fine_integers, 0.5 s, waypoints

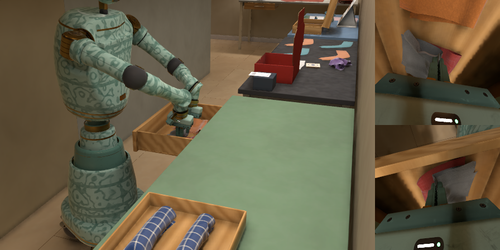R 452 -34 727, -10 18 -98, -99 -1 10, 3. L 453 60 728, -10 -18 -98, 99 -2 -10, 3. Base. Camera 1078 -1699 1512, -31 87 -38, 94 33 0
45236,-3438,72660,-21741,21721,3066,294,45263,5972,72758,21837,21578,-3132,276,0,0,0

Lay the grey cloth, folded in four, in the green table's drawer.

46039,-3436,71918,-21628,21518,2640,156,46061,5919,72043,21714,21374,-2674,226,-2,1,0
